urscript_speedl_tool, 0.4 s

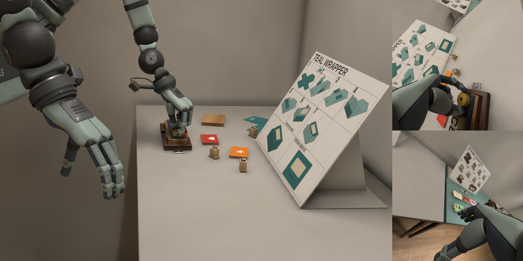R -136 286 630, 0 100 0, 86 0 -52, 81, tips 13 -10 103, 18 89 104, 3 90 105, -11 90 102. L -32 414 1247, 0 100 0, -88 0 48, 6, tips -2 -25 104, 27 -51 105, 5 -37 59, -8 -35 53. Base. Camera 461, 1 31 95, 100 -4 0

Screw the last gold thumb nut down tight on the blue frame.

speedl(in_tool([0.000, 0.000, 0.000, 0.00, 0.00, 0.00]), a=5) # right
rq_move(0) # right
set_thumb([0.000, 0.000, 0.000]) # right
set_index([0.000, 0.000, 0.000]) # right
set_middle([0.000, 0.000, 0.000]) # right
set_ring([0.000, 0.000, 0.000]) # right
speedl(in_tool([0.000, 0.000, 0.000, 0.00, 0.00, 0.00]), a=5) # left
rq_move(204) # left
set_thumb([0.041, 0.009, -0.002]) # left
set_index([-0.036, -0.011, -0.002]) # left
set_middle([0.000, 0.000, 0.000]) # left
set_ring([0.000, 0.000, 0.000]) # left
set_base([0.000, 0.000, 0.000])
